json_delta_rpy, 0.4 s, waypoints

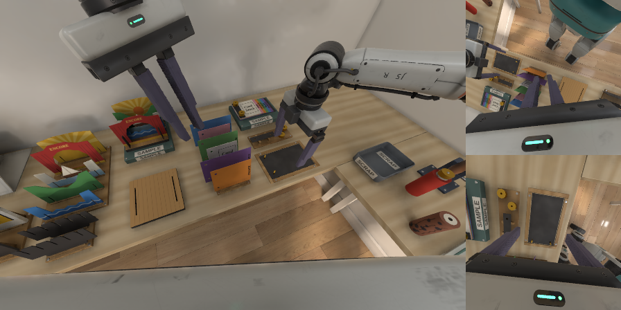R 474 -195 86, 0 0 -100, -95 -33 0, 122. L 361 64 293, -13 -27 -96, -71 69 -10, 22. Base. Head -2 54. Camera 143 -3 504, 59 -2 -81, -4 -100 0

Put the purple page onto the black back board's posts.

{"right": {"position": {"x": 0.0, "y": 0.0, "z": -1.0}, "rotation": {"roll": 0.0, "pitch": -0.1, "yaw": 0.0}}, "left": {"position": {"x": 20.6, "y": 28.1, "z": -56.4}, "rotation": {"roll": -4.7, "pitch": 8.2, "yaw": 24.3}}, "base": {"forward": -0.1, "left": 0.0, "turn_left": 0.0}}
